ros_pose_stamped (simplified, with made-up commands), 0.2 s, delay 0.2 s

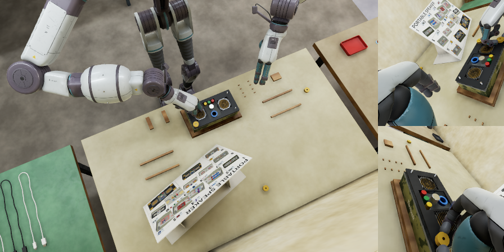R 457 -96 73, 4 3 -100, 71 70 6, 8, tips 22 38 133, 28 76 136, 9 55 90. L 445 243 192, 1 1 -100, -81 58 0, 119, tips 21 14 152, 29 -129 154, 6 -130 155. Base. Camera 861 -262 1185, -29 12 -95, 41 91 -1
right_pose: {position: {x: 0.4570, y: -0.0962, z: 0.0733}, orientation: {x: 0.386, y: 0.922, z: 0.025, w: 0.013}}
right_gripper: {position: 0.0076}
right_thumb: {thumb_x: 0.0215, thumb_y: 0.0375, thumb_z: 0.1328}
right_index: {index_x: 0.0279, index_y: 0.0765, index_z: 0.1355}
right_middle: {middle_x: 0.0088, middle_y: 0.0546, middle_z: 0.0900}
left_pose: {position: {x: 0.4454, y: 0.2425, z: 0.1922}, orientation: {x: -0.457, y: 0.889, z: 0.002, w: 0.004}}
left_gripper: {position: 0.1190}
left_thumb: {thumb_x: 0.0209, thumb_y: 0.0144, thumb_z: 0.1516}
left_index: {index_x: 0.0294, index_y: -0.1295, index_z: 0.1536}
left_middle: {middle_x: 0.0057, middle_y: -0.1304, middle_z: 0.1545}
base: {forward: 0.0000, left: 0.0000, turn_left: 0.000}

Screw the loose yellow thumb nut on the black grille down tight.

right_pose: {position: {x: 0.4571, y: -0.0953, z: 0.0736}, orientation: {x: 0.386, y: 0.922, z: 0.024, w: 0.014}}
right_gripper: {position: 0.0135}
right_thumb: {thumb_x: 0.0235, thumb_y: 0.0335, thumb_z: 0.1329}
right_index: {index_x: 0.0267, index_y: 0.0806, index_z: 0.1354}
right_middle: {middle_x: 0.0088, middle_y: 0.0546, middle_z: 0.0901}
left_pose: {position: {x: 0.4457, y: 0.2428, z: 0.1923}, orientation: {x: -0.457, y: 0.889, z: 0.002, w: 0.004}}
left_thumb: {thumb_x: 0.0210, thumb_y: 0.0148, thumb_z: 0.1518}
left_index: {index_x: 0.0294, index_y: -0.1296, index_z: 0.1539}
left_middle: {middle_x: 0.0057, middle_y: -0.1305, middle_z: 0.1545}
